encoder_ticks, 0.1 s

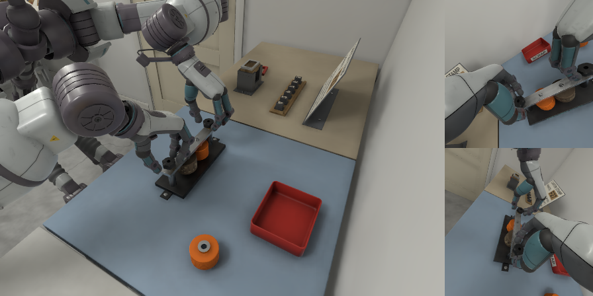R joints 119 49 -68 108 101 -72 -18, 701 -95 951, 0 0 -100, 25 97 0, 35, tips 20 31 153, 34 87 155, 9 87 155. L joints 132 44 -84 122 62 -92 81, 700 89 949, -1 1 -100, -100 -8 1, 35, tips 21 -30 153, 34 -85 154, 9 -86 154. Torso joints 271. Base. Camera 1019 -399 1373, -36 65 -67, 87 49 0
3400,2604,1273,3273,3198,1231,1848,35,20,31,153,34,87,155,9,87,155,3554,2553,1092,3440,2759,1005,2964,35,21,-30,153,34,-85,154,9,-86,154,271,0,0,2048

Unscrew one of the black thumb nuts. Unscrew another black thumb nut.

3426,2634,1240,3354,3038,1278,2158,38,21,30,153,34,88,154,9,88,155,3528,2609,1121,3436,2810,1165,2706,38,21,-29,153,34,-86,154,9,-88,154,271,0,0,2048
